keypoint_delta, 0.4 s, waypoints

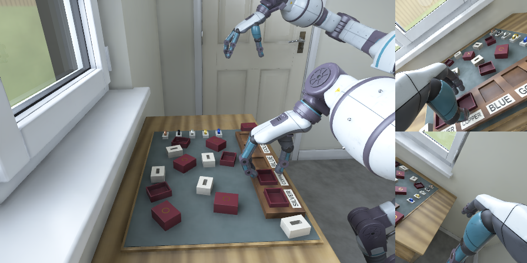R 200 187 1142, 0 100 0, -100 0 -5, 119, tips 21 -14 152, 30 130 154, 6 130 155. L 175 386 565, 1 100 1, 100 -1 4, 49, tips 21 -24 153, 33 -92 155, 9 -93 155. Base. Camera 452, -1 44 90, 100 1 0

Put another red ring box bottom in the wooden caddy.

R500500500t500500500i500500500 L337489479513500519488501478t501509500i500491500m500492500 B500500500
